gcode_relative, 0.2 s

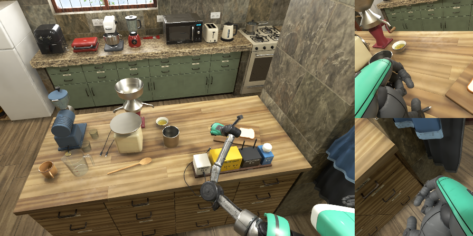R 421 -153 125, -5 78 -62, 82 -32 -47, 10, tips 17 29 106, 17 65 108, 7 44 74, -10 40 66, -21 39 59. L 591 537 220, 40 -3 -91, -31 -94 -10, 10, tips 18 -29 106, 17 -65 108, 6 -44 74, -10 -40 66, -21 -39 59. Base. Camera -351 436 1170, 69 28 -67, 37 -93 -1

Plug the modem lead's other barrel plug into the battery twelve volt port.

T2 G91 G1 X5.4 Y14.7 Z-14.8 A1.7 B3.9 C-0.4 S10.4
